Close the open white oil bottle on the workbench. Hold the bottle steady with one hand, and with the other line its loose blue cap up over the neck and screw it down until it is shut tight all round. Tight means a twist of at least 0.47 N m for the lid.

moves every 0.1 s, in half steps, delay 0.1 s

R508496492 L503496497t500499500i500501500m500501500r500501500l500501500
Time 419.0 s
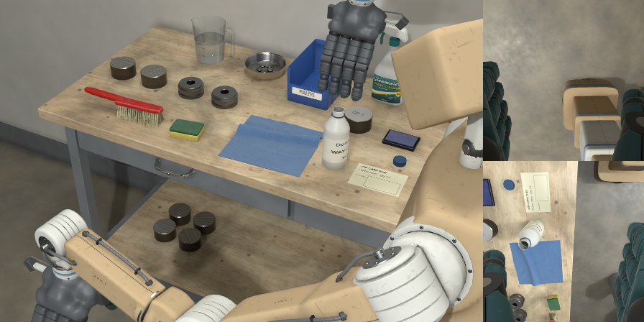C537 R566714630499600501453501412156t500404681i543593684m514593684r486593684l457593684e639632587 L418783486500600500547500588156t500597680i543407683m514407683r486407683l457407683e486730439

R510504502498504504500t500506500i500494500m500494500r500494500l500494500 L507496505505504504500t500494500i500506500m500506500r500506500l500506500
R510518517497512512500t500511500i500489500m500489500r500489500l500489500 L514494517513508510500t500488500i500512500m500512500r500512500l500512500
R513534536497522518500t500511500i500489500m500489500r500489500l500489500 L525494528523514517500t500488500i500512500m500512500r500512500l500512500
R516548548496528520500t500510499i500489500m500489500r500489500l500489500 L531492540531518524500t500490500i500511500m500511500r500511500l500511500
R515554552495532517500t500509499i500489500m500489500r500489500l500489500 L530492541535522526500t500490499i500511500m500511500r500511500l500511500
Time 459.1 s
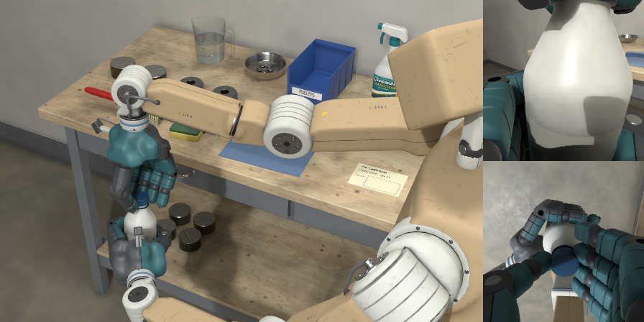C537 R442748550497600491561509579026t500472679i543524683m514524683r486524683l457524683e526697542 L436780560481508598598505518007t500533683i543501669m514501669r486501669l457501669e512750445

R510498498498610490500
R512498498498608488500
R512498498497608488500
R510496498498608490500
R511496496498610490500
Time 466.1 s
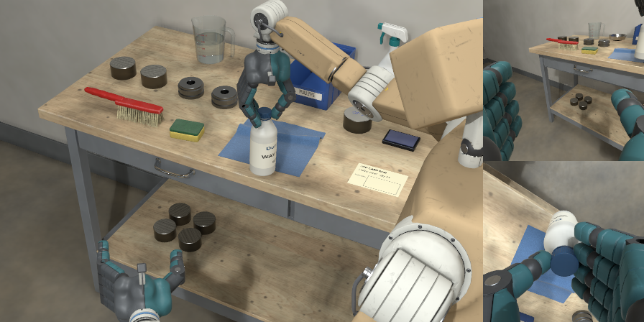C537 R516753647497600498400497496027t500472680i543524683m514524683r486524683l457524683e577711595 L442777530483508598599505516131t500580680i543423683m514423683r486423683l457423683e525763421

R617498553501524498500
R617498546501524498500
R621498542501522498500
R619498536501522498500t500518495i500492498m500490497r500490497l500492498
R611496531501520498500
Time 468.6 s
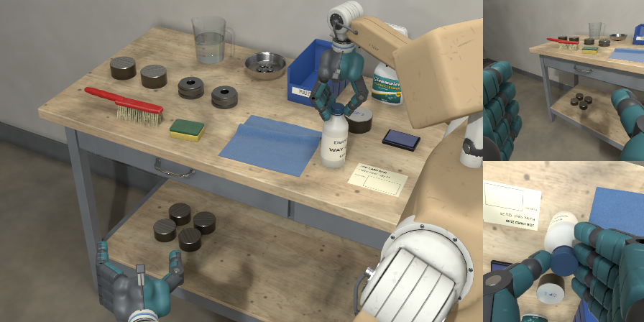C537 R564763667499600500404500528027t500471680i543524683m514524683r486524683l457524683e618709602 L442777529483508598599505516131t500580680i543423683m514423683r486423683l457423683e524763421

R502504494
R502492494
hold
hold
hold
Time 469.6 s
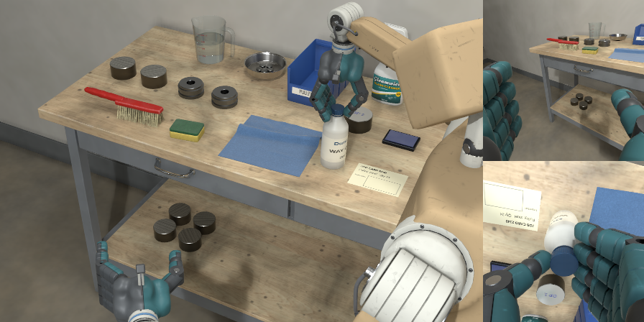C537 R564764667499600500404500528027t500471680i543524683m514524683r486524683l457524683e618709602 L442777529483508598599505516131t500580680i543423683m514423683r486423683l457423683e524763421

R502490494t500499500i500501500m500501500r500501500l500501500
R502482494t500498500i500502500m500502500r500502500l500502500
R502472496t500498500i500502500m500502500r500502500l500502500
R501460498t500494500i500506500m500506500r500506500l500506500
R500452500502500501500t500488500i500511500m500511500r500511500l500511500
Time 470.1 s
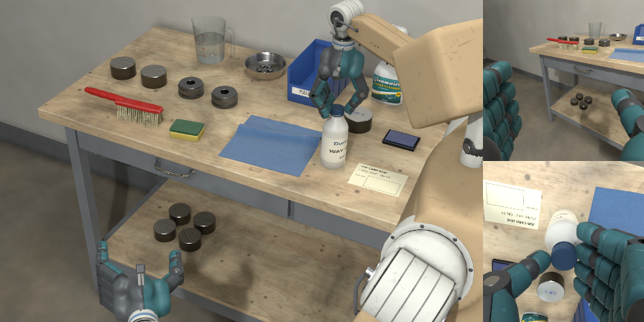C537 R564760667499600500404499528034t500468680i543527684m514527684r486527684l457527684e618708603 L442777529483508598599505516131t500580680i543423683m514423683r486423683l457423683e524763421

R498442510507500503500t500484500i500515500m500517500r500515500l500515500
R497436518511500505500t500486500i500514500m500515500r500514500l500514500
R494442519511500505500
R493452517512500503500m500505500
R495466511510500502500i500502500r500502500l500502500
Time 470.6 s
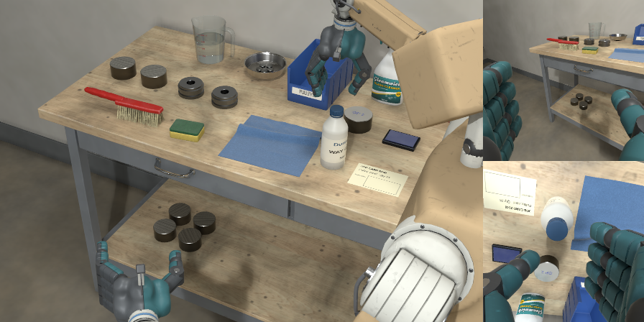C537 R563746671496600507404494528066t500453681i543545684m514545684r486545684l457545684e618701605 L442777529483508598599505516131t500580680i543423683m514423683r486423683l457423683e524763421

R499476506
hold
R501494498502500501500
R502496496
hold
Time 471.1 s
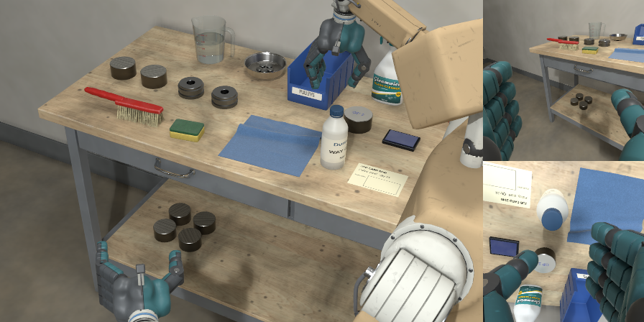C537 R562743674496599511404493527069t500451680i543546684m514546684r486546684l457546684e618700605 L442777529483508598599505516131t500580680i543423683m514423683r486423683l457423683e524763421

hold
hold
hold
hold
hold
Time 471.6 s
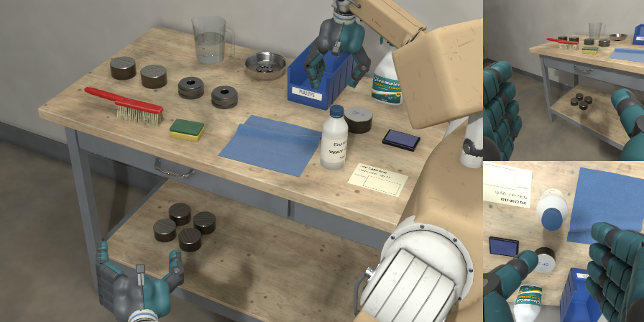C537 R562743674496599511404493527069t500451680i543546684m514546684r486546684l457546684e618700605 L442777529483508598599505516131t500580680i543423683m514423683r486423683l457423683e524763421

hold
hold
hold
hold
hold
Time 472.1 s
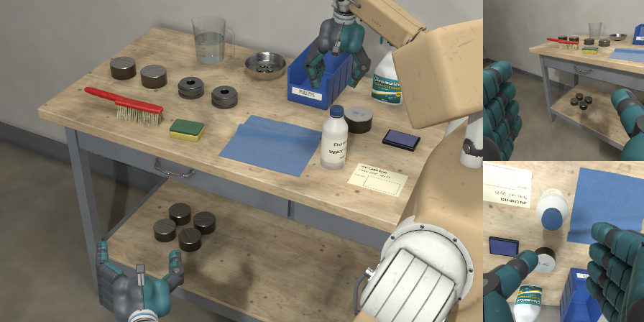C537 R562743674496599511404493527069t500451680i543546684m514546684r486546684l457546684e618700605 L442777529483508598599505516131t500580680i543423683m514423683r486423683l457423683e524763421

done
